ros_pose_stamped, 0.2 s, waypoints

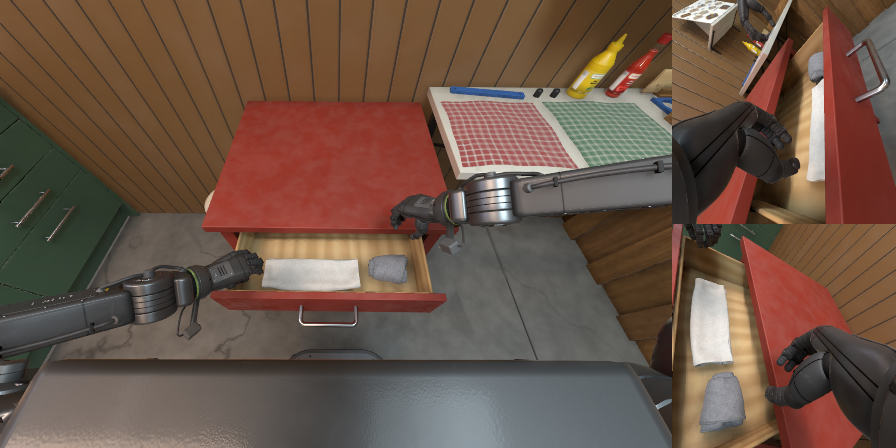R 402 -153 885, 0 0 -100, 69 72 0, 29, tips 13 18 105, 18 60 105, 3 61 106, -10 61 102, -23 62 92. L 328 201 800, 32 -9 -94, -48 84 -24, 21, tips 13 -24 104, 18 -57 105, 3 -57 105, -11 -58 102, -23 -59 92. Base. Head 0 57. Camera 122 1 1346, 54 0 -84, 0 -100 0
right_pose: {position: {x: 0.4020, y: -0.1534, z: 0.8851}, orientation: {x: -0.372, y: -0.928, z: -0.002, w: 0.000}}
right_gripper: {position: 0.0292}
right_thumb: {thumb_x: 0.0126, thumb_y: 0.0183, thumb_z: 0.1046}
right_index: {index_x: 0.0176, index_y: 0.0596, index_z: 0.1052}
right_middle: {middle_x: 0.0030, middle_y: 0.0606, middle_z: 0.1056}
right_ring: {ring_x: -0.0103, ring_y: 0.0605, ring_z: 0.1024}
right_little: {little_x: -0.0231, little_y: 0.0619, little_z: 0.0921}
left_pose: {position: {x: 0.3280, y: 0.2010, z: 0.8004}, orientation: {x: -0.266, y: 0.950, z: -0.087, w: 0.142}}
left_gripper: {position: 0.0205}
left_thumb: {thumb_x: 0.0127, thumb_y: -0.0240, thumb_z: 0.1036}
left_index: {index_x: 0.0176, index_y: -0.0571, index_z: 0.1050}
left_middle: {middle_x: 0.0034, middle_y: -0.0572, middle_z: 0.1048}
left_ring: {ring_x: -0.0106, ring_y: -0.0577, ring_z: 0.1021}
left_little: {little_x: -0.0230, little_y: -0.0593, little_z: 0.0917}
base: {forward: 0.0000, left: 0.0000, turn_left: 0.000}
head: {pan: 0.002, tilt: 0.999}

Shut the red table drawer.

right_pose: {position: {x: 0.4099, y: -0.1812, z: 0.9036}, orientation: {x: -0.428, y: -0.904, z: -0.002, w: 0.000}}
right_gripper: {position: 0.0285}
right_thumb: {thumb_x: 0.0126, thumb_y: 0.0181, thumb_z: 0.1046}
right_index: {index_x: 0.0177, index_y: 0.0595, index_z: 0.1052}
right_ring: {ring_x: -0.0106, ring_y: 0.0601, ring_z: 0.1023}
right_little: {little_x: -0.0230, little_y: 0.0618, little_z: 0.0921}
left_pose: {position: {x: 0.3045, y: 0.1925, z: 0.7987}, orientation: {x: -0.306, y: 0.923, z: -0.129, w: 0.194}}
left_gripper: {position: 0.0195}
left_thumb: {thumb_x: 0.0127, thumb_y: -0.0260, thumb_z: 0.1036}
left_index: {index_x: 0.0176, index_y: -0.0570, index_z: 0.1056}
left_middle: {middle_x: 0.0034, middle_y: -0.0572, middle_z: 0.1058}
left_ring: {ring_x: -0.0106, ring_y: -0.0571, ring_z: 0.1021}
left_little: {little_x: -0.0229, little_y: -0.0589, little_z: 0.0917}
base: {forward: -0.0001, left: 0.0000, turn_left: 0.000}
head: {pan: 0.003, tilt: 1.000}
